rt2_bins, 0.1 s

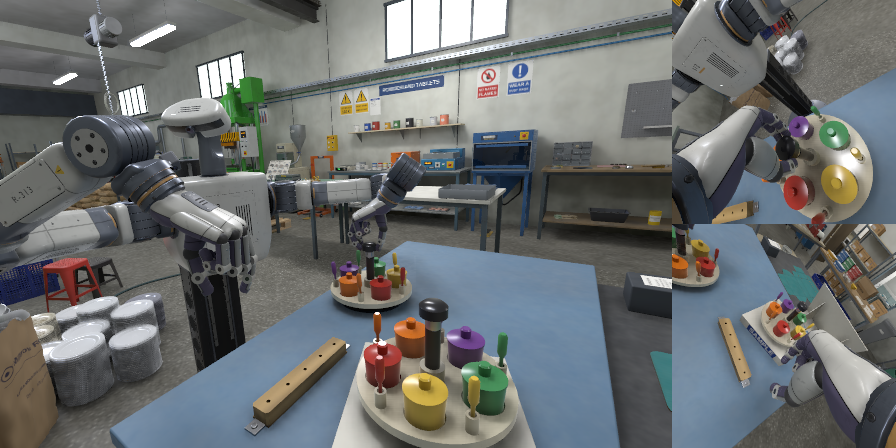R 580 -219 237, 0 0 -100, 64 77 0, 21, tips 15 21 124, 15 73 126, 7 43 74, -10 40 66, -21 39 60. L 436 241 154, 1 -2 -100, 94 33 0, 33, tips 15 -23 124, 23 -71 125, 6 -71 125, -10 -43 56, -22 -42 51. Base. Camera 1000 -384 416, -72 65 -23, 68 73 -5

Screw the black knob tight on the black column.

0 128 128 128 128 128 128 198 128 128 128 128 128 128 128 128 128 128 128 128 128 128 128 128 128 128 129 128 127 207 128 128 128 128 128 128 128 128 128 128 128 128 128 128 128 128 128 128
